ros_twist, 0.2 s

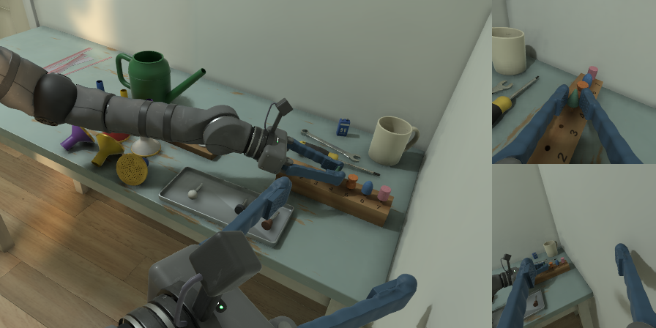R 555 -266 1096, 94 33 -11, 33 -94 -4, 124. L 806 34 867, 85 -46 -27, -47 -88 2, 18. Camera 380 -441 1359, 33 71 -63, 93 -37 7

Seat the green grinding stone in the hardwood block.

right_twist: {linear: {x: 0.000, y: 0.000, z: 0.000}, angular: {x: 0.00, y: 0.00, z: 0.00}}
right_gripper: {position: 0.124}
left_twist: {linear: {x: 0.001, y: 0.000, z: -0.028}, angular: {x: 0.00, y: 0.00, z: 0.00}}
left_gripper: {position: 0.000}
